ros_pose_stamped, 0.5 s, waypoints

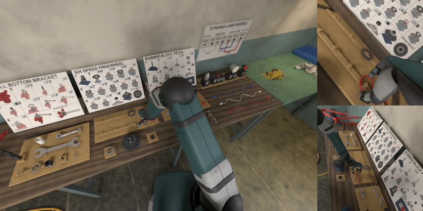R 505 344 32, 1 1 -100, 81 59 1, 25, tips 15 18 124, 15 73 125, 6 43 66. Base. Camera 17 181 796, 64 7 -77, 10 -99 0
pose: {position: {x: 0.5053, y: 0.3439, z: 0.0324}, orientation: {x: 0.454, y: 0.891, z: 0.007, w: 0.003}}
gripper: {position: 0.0254}
thumb: {thumb_x: 0.0153, thumb_y: 0.0179, thumb_z: 0.1240}
index: {index_x: 0.0149, index_y: 0.0730, index_z: 0.1251}
middle: {middle_x: 0.0061, middle_y: 0.0435, middle_z: 0.0659}
base: {forward: 0.0000, left: 0.0000, turn_left: 0.000}

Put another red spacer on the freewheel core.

pose: {position: {x: 0.4786, y: 0.3513, z: 0.0992}, orientation: {x: 0.452, y: 0.892, z: 0.005, w: 0.005}}
gripper: {position: 0.0105}
thumb: {thumb_x: 0.0160, thumb_y: 0.0279, thumb_z: 0.1224}
index: {index_x: 0.0161, index_y: 0.0634, index_z: 0.1232}
middle: {middle_x: 0.0061, middle_y: 0.0445, middle_z: 0.0624}
base: {forward: 0.0000, left: 0.0000, turn_left: 0.001}
